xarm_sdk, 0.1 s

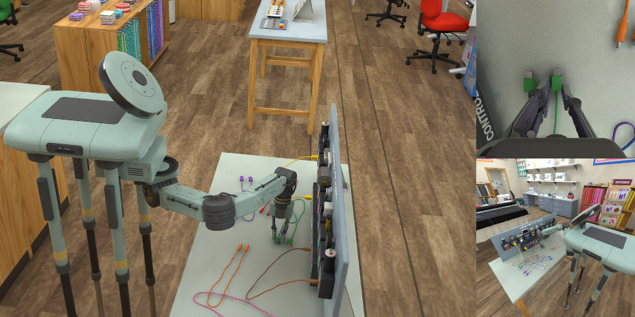R 669 35 21, 0 -13 -99, -99 14 -1, 21. Base. Camera 672 -1475 1259, -10 85 -52, 99 13 3
arm.set_servo_cartesian([669.1, 34.6, 20.7, -179.2, -7.7, -98.3])
arm.set_gripper_position(151)
base.move(0.0, 0.0, 0.0)

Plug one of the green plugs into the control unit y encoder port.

arm.set_servo_cartesian([667.7, 34.7, 18.9, -179.6, -7.9, -98.1])
arm.set_gripper_position(0)
